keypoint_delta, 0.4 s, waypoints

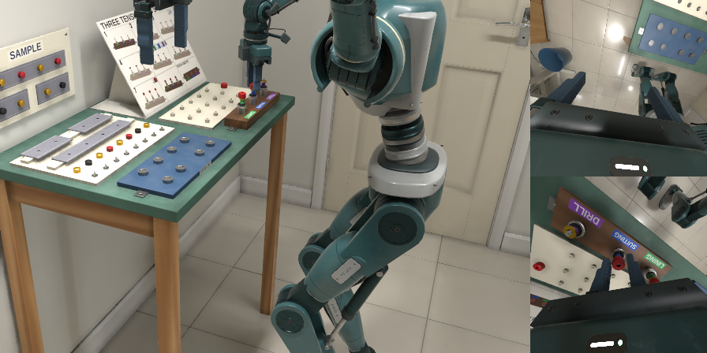R -5 523 1598, 0 100 0, 45 0 -89, 28. L -155 261 970, 0 100 0, 32 0 95, 110. Base. Camera 1466, 2 45 89, 100 -5 0

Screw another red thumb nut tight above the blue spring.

R500500500475499467525499533 L500500500 B500500500
